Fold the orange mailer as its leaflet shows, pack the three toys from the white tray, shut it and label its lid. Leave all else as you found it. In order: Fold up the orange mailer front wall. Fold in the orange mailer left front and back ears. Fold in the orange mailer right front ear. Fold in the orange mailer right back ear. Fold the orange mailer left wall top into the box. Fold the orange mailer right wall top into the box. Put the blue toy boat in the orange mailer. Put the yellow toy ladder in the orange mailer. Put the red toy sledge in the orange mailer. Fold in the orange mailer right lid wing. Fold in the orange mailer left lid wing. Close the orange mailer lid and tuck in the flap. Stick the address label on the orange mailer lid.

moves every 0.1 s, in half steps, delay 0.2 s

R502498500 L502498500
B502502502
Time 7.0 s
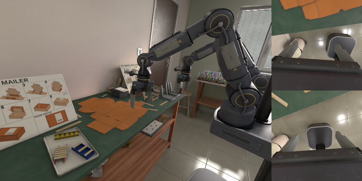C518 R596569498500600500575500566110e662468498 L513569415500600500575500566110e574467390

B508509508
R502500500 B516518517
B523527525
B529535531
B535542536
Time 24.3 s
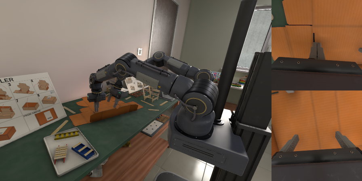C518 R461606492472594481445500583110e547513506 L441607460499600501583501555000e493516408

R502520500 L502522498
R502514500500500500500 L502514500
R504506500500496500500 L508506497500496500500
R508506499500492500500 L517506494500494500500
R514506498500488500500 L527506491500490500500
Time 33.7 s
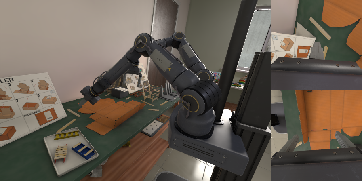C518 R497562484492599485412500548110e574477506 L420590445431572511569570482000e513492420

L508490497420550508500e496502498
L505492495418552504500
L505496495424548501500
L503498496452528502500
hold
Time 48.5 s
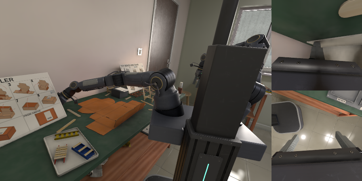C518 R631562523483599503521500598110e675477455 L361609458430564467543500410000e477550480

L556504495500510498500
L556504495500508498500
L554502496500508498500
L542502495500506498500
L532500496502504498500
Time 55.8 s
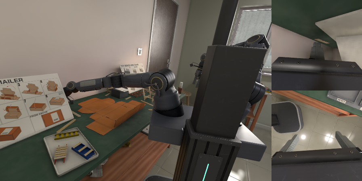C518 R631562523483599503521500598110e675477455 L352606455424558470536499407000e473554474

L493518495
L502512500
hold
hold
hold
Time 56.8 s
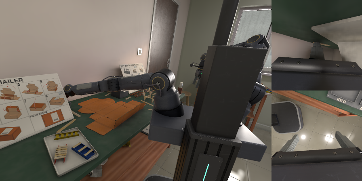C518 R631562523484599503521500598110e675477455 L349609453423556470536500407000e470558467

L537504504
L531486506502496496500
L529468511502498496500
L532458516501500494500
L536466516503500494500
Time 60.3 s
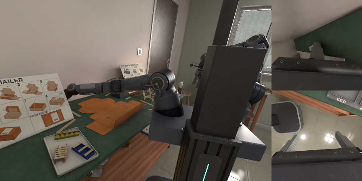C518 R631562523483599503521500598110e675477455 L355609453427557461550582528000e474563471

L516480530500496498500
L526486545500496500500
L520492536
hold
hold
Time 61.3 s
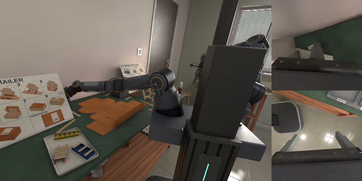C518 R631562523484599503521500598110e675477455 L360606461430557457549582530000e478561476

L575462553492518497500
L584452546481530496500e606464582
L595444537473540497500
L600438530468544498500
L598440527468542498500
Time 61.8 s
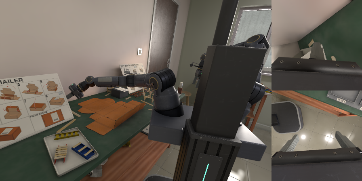C518 R631562523484599503521500598110e675477455 L380596477424556466555582512000e499556496

L589444524471540497500
L581448519474536499500
L570454512476532499500
L557464507478526499500e491322457
L547466504482524500500e490368451
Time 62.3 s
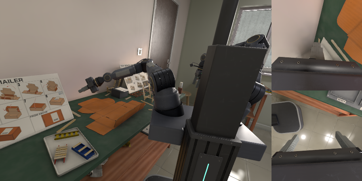C518 R631562523484599503521500598110e675477455 L405581484415550483552579469000e525527507

L543468507484522502500e499408458
L552460510482526502500e513414456
L570446512474536501500
L588436516470544502500
L592432515468546502500
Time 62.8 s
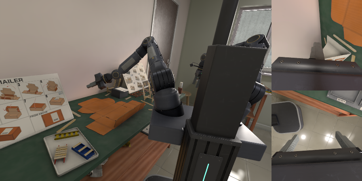C518 R631562523484599503521500598110e675477455 L419571487412547496541571443000e524490495

L578444513472540501500e559434441
L541470505
L508490499496504500500
hold
hold
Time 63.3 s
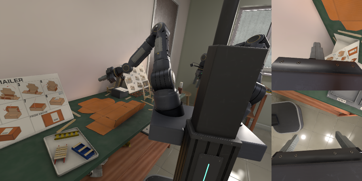C518 R631562522483599503521500598110e675477455 L438559490413547513519557420000e537470479

hold
hold
L500500500
L502502502504498500500
L504504503506498499500e492498497
L507508507510496497500e485494492
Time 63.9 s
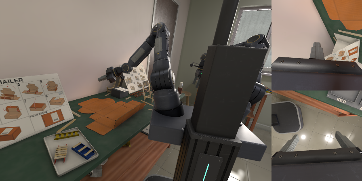C518 R631562523483599503521500598110e675477455 L437559491413547513519557420000e537470479

L509512511512492497500e483494492
L512514515513490494500e483496492
L516518514517488492500e478494488
L522520515519484492500e474492485
L526520515519482490500e474490483
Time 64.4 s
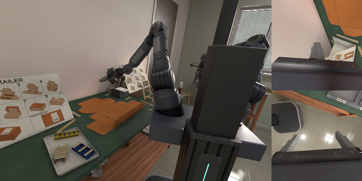C518 R631562523483599503521500598110e675477455 L439562494413549512525563426000e534469478

L534524516518478486500e471490479
L542526513518476482500e471490477
L550526512517476478500e471488475
L560524513517474474500e471486473
L568522512515474472500e470488471
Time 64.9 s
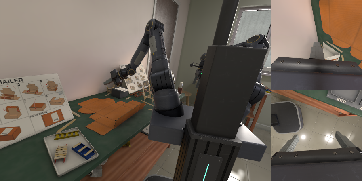C518 R631562523483599503521500598110e675477455 L447568498418557506545570445000e526466472

L580522515514474466500e472490469
L588518516512476462500e474490467
L597510519509480461500e476490469
L603502518507484459500e478490468
L605494520507486459500e480490470
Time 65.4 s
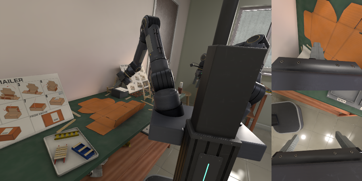C518 R631562523483599503521500598110e675477455 L467575502438578497575558468000e518463464

L609488521507488459500e482492470
L605482520505492459500e485494474
L601476518505496461500e489494473
L588474514504498467500e491494477
L578474511505500471500e492496483
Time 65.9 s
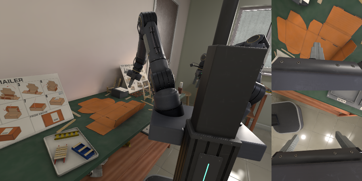C518 R631562523483599503521500598110e675477455 L496573508472596496594527481000e513460455

L565474508503500475500
L549478506502502480500
L533484504502502486500
L518490500
hold
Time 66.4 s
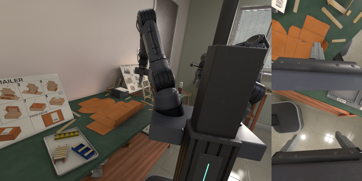C518 R631562523483599503521500598110e675477455 L516566511497600499598503481000e511459450

hold
L500500498
hold
B500500501
B500499505
B500499513
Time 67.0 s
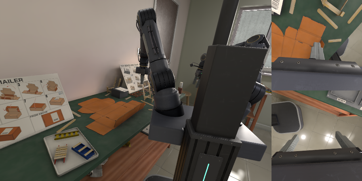C518 R631562523483599503521500598110e675477455 L518565512500600500598500481000e511459450

B499498522
B499497531
B498496538
B498496546
B498495551
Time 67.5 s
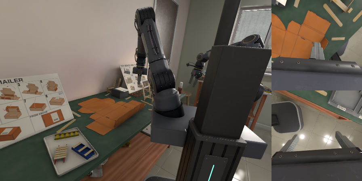C518 R622562525483599502513500599110e672477460 L511565505500600500599500489000e509459445

B498494558
B498494564
B498493570
B498492575
B498492577
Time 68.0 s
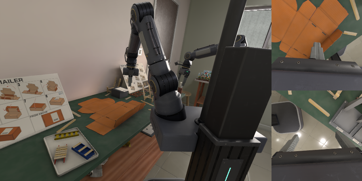C518 R597562529483599498491500600110e660477475 L493565485500600500599500510000e504459427

B498492579
B497492581
B497493581
B498492582
B498492580
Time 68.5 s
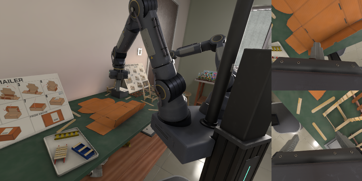C518 R563562525485599493462500592110e639477492 L476565452500600500592500539000e504459400

B497492579
B497493577
B498493572
B498493568
B498493564
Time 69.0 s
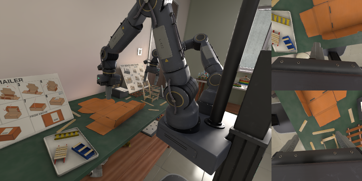C518 R531562510487599489436500577110e613477502 L469565415500600500576500565000e512459373

B498494557
B498495552
B499496544
B499497538
B499497529
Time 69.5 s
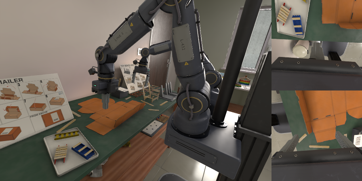C518 R511562494490599486421500561110e592477504 L472565387500600500560500580000e524459356

B499498521
B499499513
hold
hold
hold
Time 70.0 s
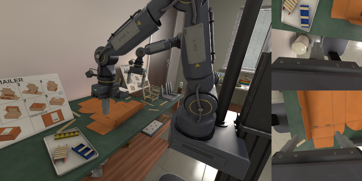C518 R504562486491599486416500554110e582477503 L474565377500600500552500585000e530459349

hold
R500504498 L505502505
R489530491496498502500 L516526530503500506500
R474560487491496505500 L529552559507498511500
R468574486489496507500 L535564574508498513500
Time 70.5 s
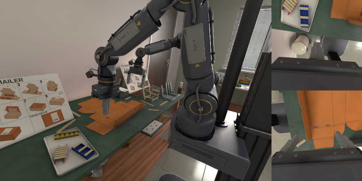C518 R503563486491599485416500554110e582477503 L475566378499600500552500585000e530459349

R468574484489496507500 L535562574508498513500
R470574481489494507500 L537562574510498515500
R474572485491496507500 L535562572510498513500
R484568488495498505500 L535562572508496513500
R495564493 L535562572508496513500
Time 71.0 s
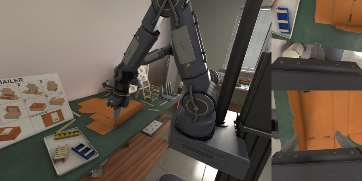C518 R494584482486596475413501550110e572490508 L484584398487599507551500586000e522461358

R502562496 L530562569507498511500
R505564495 L526564563505498507500
R505564495 L517564554505500505500
R506560497 L507560543
R502548496 L495536523
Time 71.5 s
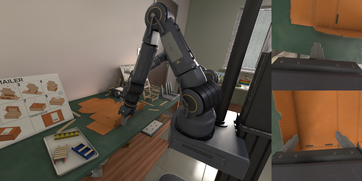C518 R493602480485595473413500549110e566501510 L492602416478597512549500587000e522467396

R499536494 L482510504
R500518496 L473498495500500500500
R504516498 L468500498
R504516498 L464500504500500498500
L467500508
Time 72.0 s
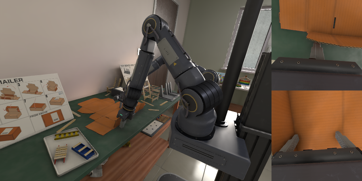C518 R493610479485595473413500549110e563507510 L488608420477597513549500587000e520475408

L471498512497500494500
L473498513495500491500
L474498515495500491500
L482498514495500491500
L491498509
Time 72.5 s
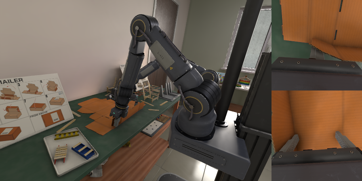C518 R493610479485595473413500550110e563507510 L479608423482598510549500587000e508478395

hold
hold
L485498530493500489500
L475496559485502478500
L489496574489502477500
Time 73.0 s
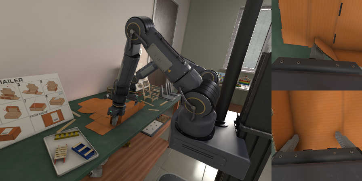C518 R493610479485595473413500550110e563507510 L477608425487599507549500587000e503480390

L515498577494500487500
L538498568497500494500
L557498554
L568498530
L563500509
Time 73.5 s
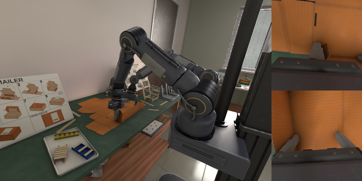C518 R493610479485595473413500550110e563507510 L480608444500600500550500587000e498490395

L510498499
L449498492
L426500473
L426500456e466518456
L423494461e468520455
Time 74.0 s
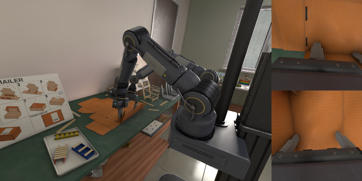C518 R493610479485595473413500550110e562507510 L481608445500600500550500587000e500489399

L414488470
L407484479
L404482485
L402482490
L403488494
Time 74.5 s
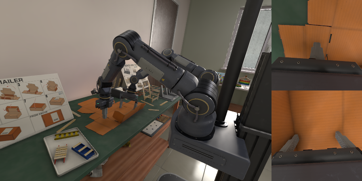C518 R493610479485595473413500550110e563507510 L458605437501600500550500586000e492495389

L424516501
L449540508
L475532507
L492512503
hold
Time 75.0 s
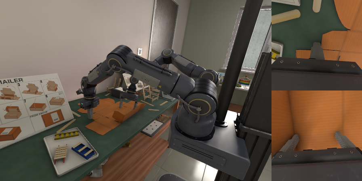C518 R493610479485595473413500550110e563507510 L438609437501600500550500586000e486509390

hold
L502506500
L504514502
L504510503
L505502505
L507498509
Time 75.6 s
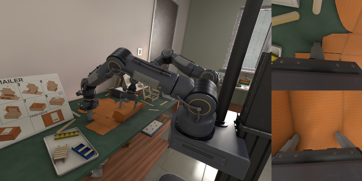C518 R493610479485595473413500550110e563507510 L437611438500600500550500586000e486512391

L510498513
L507494509
L507486509
L509480509
L509476511
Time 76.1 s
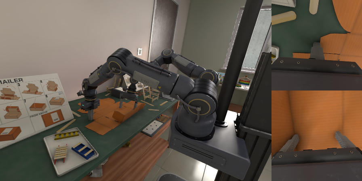C518 R493610479485595473413500550110e563507510 L438611439500600499550501587000e486512392

L512470515
L514466518
L519466526
L522468532
L527476539
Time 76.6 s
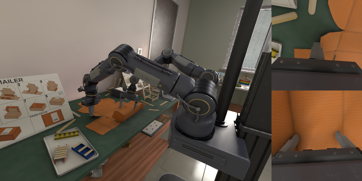C518 R493610480485595474413500550110e563507510 L439604441499600499550501587000e488507393

L529484543
L532494549
L534504550
L532514549
L523506540
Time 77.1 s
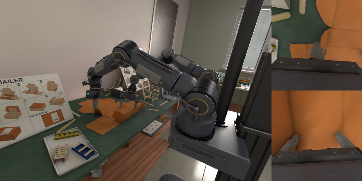C518 R493610480485595474414500551110e563507510 L444596449499600499550501587000e491503397

L523510538
L522516536
L520526532
L515532528
L513536521
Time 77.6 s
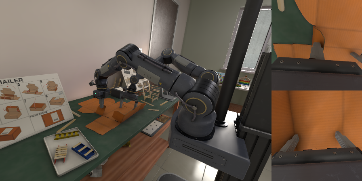C518 R493610480485595474414500550110e563507510 L451600461500600500550500586000e494507405

L510538515e497532512
L505524507e497524506
Le500508500
hold
hold
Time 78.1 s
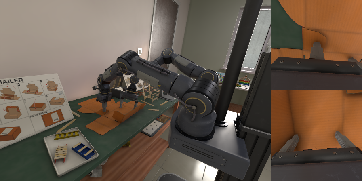C518 R493610480485595473413500550110e563507510 L454609466500600500550500587000e494514409

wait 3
L500500498
hold
hold
R509468507500498500460 L503462490500500500540
R515422520500500500460 L510428485500502502540
R526402529506518497460 L543426487502508502540
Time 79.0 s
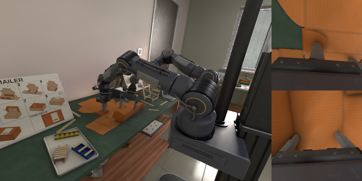C518 R493610480485595473413500550110e563507510 L454609466500600500550500586000e494514409

R542420533511538493500e544420485 L571452491504518502540
R552442534515556488460 L561478491508542501540
R561458535518570486460 L541494487512566503540
R564464531520574483460 L528504483515576504540
R565470524516574486460 L528506483515576504540e478500448
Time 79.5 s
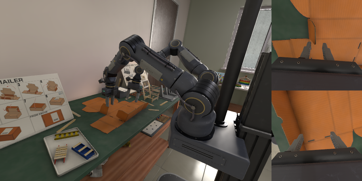C518 R502591488484597484429500570073e574488507 L465595463499600504564498577041e497496401

R566478510510576497460 L528506485515576504539
R564488494503574508460 L528506485515576504500
R560496483498574514467 L528506483515576504500
R555502473496576517500 L526508483514578502500
R551512470496572519500 L526512485514578502500
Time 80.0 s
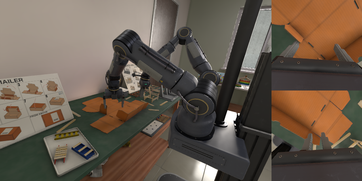C518 R519584492487599505492494599019e581469492 L472597459503598517599495514109e492495387

R545528468498564516500 L524520485513570505500
R525564475497540510500 L519544488508544503500
R506594483 L513566492504520502500
R493586493 L508556497
R490562497 L504530502
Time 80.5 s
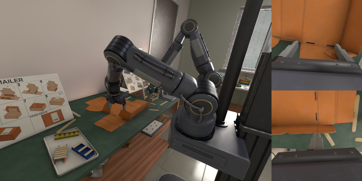C518 R531591484477597513549500587000e576463473 L478602455513596524588500453109e486503377

R489540509 L504518502
R486528520 L504522502
R481514530 L502520500e494518501
R480504533 Le496514498
R476498531
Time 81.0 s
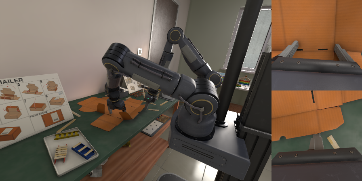C518 R528608486478597513550500587000e558475468 L479610455515596524587499451108e484508379

R473498527500500500500
R471498524498500496500
R472498519497500490500
R472496515495500491500
R462496519495502495500
